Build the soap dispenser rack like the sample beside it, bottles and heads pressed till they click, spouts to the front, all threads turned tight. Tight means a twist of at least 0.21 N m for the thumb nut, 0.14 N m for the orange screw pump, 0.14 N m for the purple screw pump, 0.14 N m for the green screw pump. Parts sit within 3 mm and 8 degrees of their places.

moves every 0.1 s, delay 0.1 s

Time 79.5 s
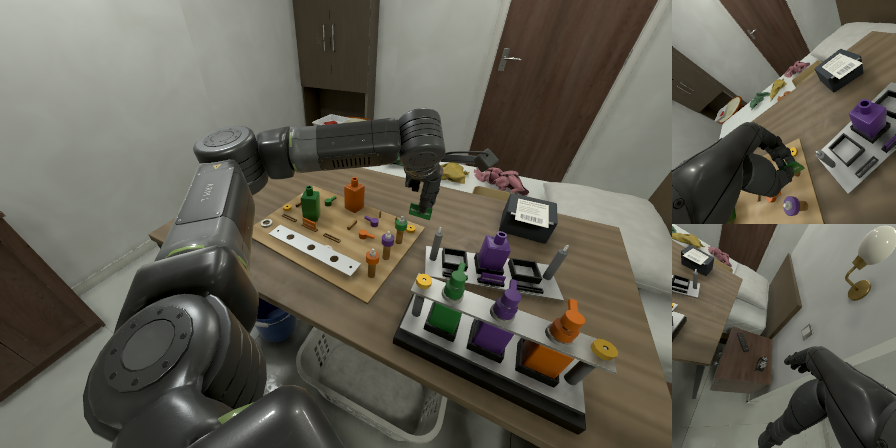C538 R619548213500600500582500558096t515488623i521606624m504606625r487607622l472604602e572512125 L549588379501600502456502410000t515460623i524446625m507444624r490457556l478458551e455547357 E554537

L552499478501496500500e554493500
L551501478501496499500e555495496
L551503477500496499500e556496492
L550507478500496500500
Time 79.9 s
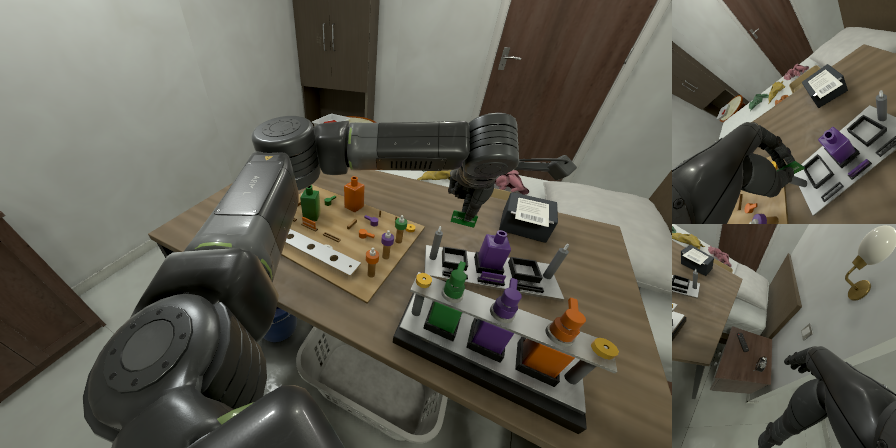C538 R619548212500600500582500558096t515488623i521606624m504606625r487607622l472604602e571512125 L570588369501600502461503408000t515460623i524446625m507444624r490457556l478458551e478544357 E554537

L550511478500496500500
L549514479501496499500
L548517479501496499500
L544524481501496499500e547510476
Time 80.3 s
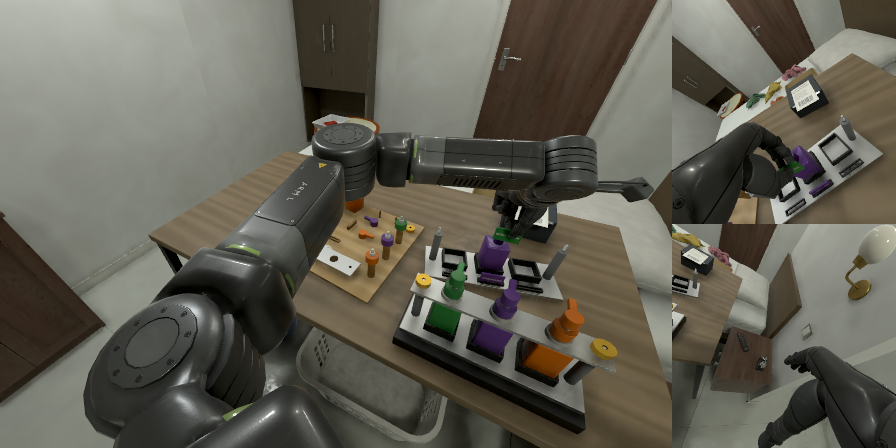C538 R619548213500600500582500558096t515488623i521606624m504606625r487607622l472604602e571512125 L588592361501600502466502406000t515460623i524446625m507444624r490457556l478458551e501545351 E554537

L539530483500496499500e542513475
L530538487501497499500e533519478
L520542491501497500500e525523481
L509537496e515520488
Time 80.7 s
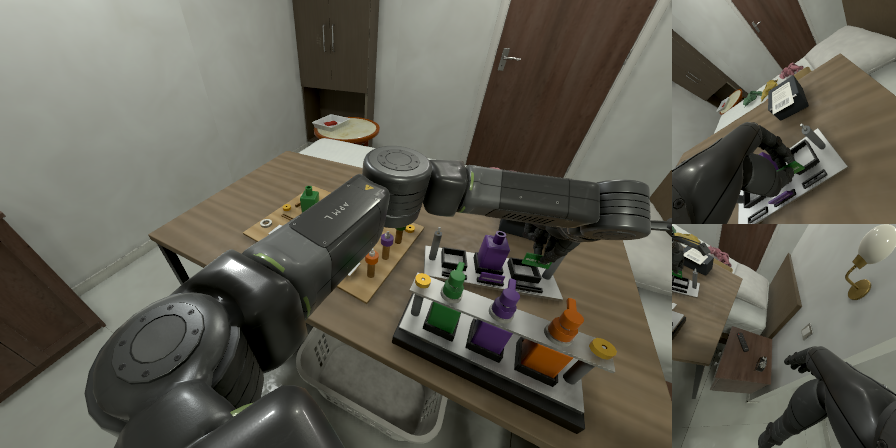C538 R619548213499600500582500558096t515488623i521606624m504606625r487607622l472604602e571512126 L606607354501600503471503404000t515460623i524446625m507444624r490457556l478458551e518551341 E554537

L502525499500499499500
L498516501
L498510500
L499504500
